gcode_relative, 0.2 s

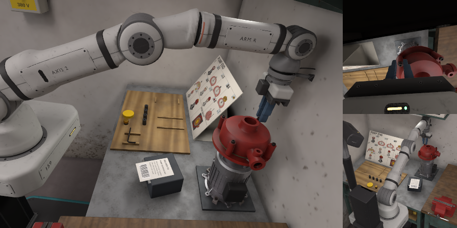R 789 108 292, 0 0 -100, 3 -100 0, 17. Base. Camera 507 -429 637, 1 82 -58, 99 7 11

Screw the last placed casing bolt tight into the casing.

G91 G1 X0.0 Y0.0 Z0.0 A0.0 B0.0 C0.7 S22.6
